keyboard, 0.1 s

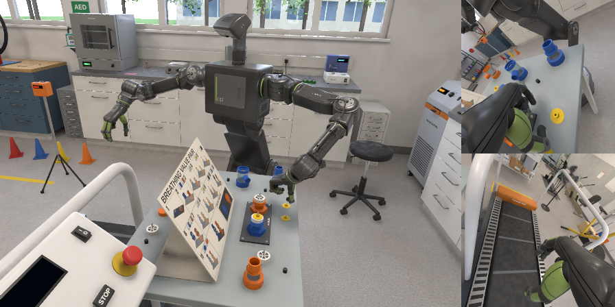R -487 511 1239, 2 100 -3, -62 -1 -78, 64, tips 15 7 124, 24 86 126, 6 86 125, -10 41 66, -22 39 59. L 219 649 982, 0 100 1, 52 1 -85, 27, tips 17 -18 107, 16 -76 108, 6 -43 74, -10 -40 66, -21 -39 59. Base. Camera 692, 1 43 90, 100 -3 0

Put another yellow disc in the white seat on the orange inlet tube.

R> x1 L> x1
